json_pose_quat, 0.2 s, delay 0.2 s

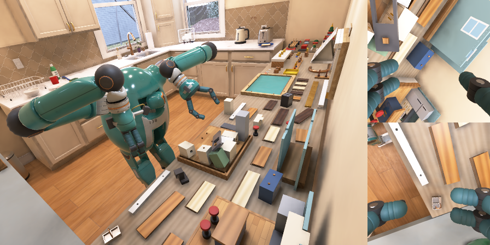R 398 -362 278, 0 0 -100, 93 -36 0, 43, tips 0 -31 130, 12 30 131, -12 30 130. L 485 -25 276, 71 8 -69, 55 54 63, 68, tips 0 43 145, 12 -42 147, -12 -42 147. Base. Camera 845 -631 639, -55 66 -51, 81 57 -13
{"right": {"position": [0.398, -0.362, 0.278], "rotation": [0.002, 0.825, 0.566, -0.001], "gripper": 0.043, "thumb": [0.000, -0.031, 0.130], "index": [0.012, 0.030, 0.131], "middle": [-0.012, 0.030, 0.130]}, "left": {"position": [0.485, -0.025, 0.276], "rotation": [0.323, 0.427, 0.816, 0.220], "gripper": 0.068, "thumb": [0.000, 0.043, 0.145], "index": [0.012, -0.042, 0.147], "middle": [-0.012, -0.042, 0.147]}, "base": [0.000, 0.000, 0.000]}

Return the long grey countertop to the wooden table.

{"right": {"position": [0.398, -0.361, 0.278], "rotation": [0.003, 0.824, 0.566, -0.001], "thumb": [0.000, -0.030, 0.130]}, "left": {"rotation": [0.324, 0.428, 0.815, 0.219], "gripper": 0.069, "thumb": [0.000, 0.044, 0.145]}, "base": [-0.045, 0.048, 0.001]}
